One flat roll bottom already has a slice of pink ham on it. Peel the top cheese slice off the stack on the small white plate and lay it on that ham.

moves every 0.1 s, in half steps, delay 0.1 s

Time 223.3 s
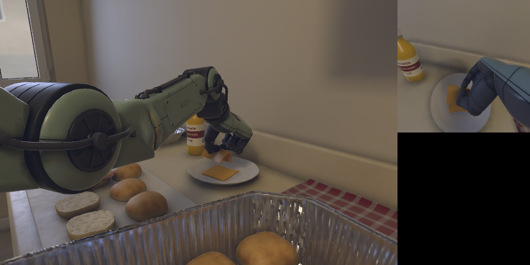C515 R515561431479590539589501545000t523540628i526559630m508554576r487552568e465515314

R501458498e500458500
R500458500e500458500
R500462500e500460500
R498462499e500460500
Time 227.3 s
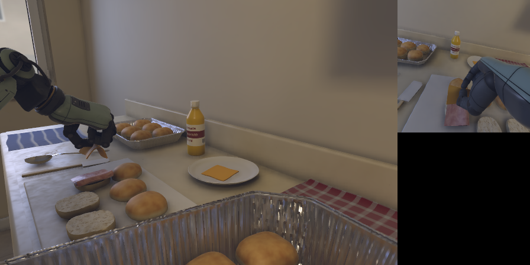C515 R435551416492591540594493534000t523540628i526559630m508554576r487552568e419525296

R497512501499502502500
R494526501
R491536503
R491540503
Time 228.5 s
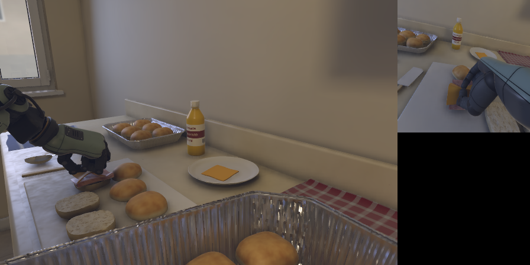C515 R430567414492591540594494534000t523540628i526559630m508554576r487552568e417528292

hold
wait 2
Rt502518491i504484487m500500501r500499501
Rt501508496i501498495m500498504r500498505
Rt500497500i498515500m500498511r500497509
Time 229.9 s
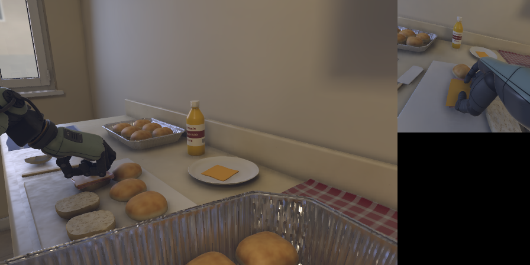C515 R429568414492591540594494534016t522531629i523581631m508552589r487548580e416528292

R500428488t496490507i498510507
R500420481t496492509i498506508
R499420473i499504506
R497428467t498498503i499502503
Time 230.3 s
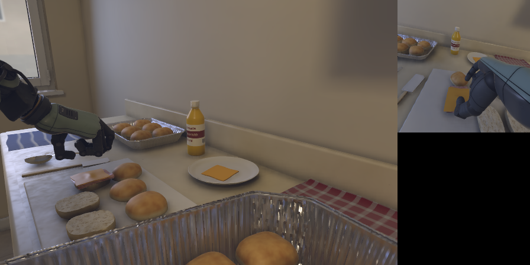C515 R430553412492591540594494534035t519519636i521594637m508552589r487548580e416528292

R497438465
R498452466t501499500
R497466472t502499500
R498480482
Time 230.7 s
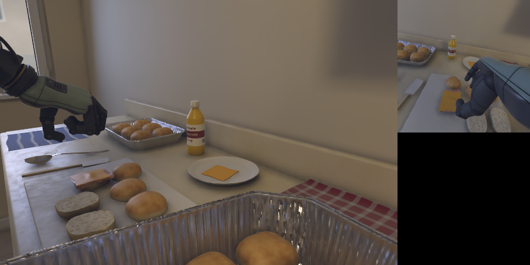C515 R429539404492591541594494534038t518517639i520596640m508552589r487548580e416529291

R500492493t501500500
hold
R500500500
hold
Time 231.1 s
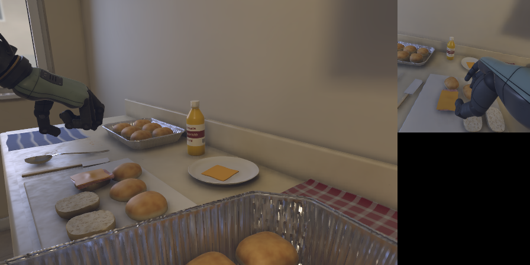C515 R429536402492591540594494534038t520517639i520596640m508552589r487548580e416530290

hold
hold
hold
hold
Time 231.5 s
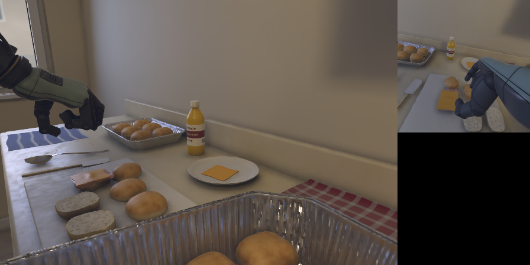C515 R429536402492591540594494534038t520517639i520596640m508552589r487548580e416530290

hold
hold
hold
hold
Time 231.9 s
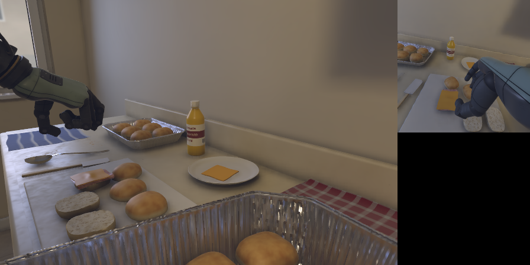C515 R429536402492591540594494534038t520517639i520596640m508552589r487548580e416530290

done
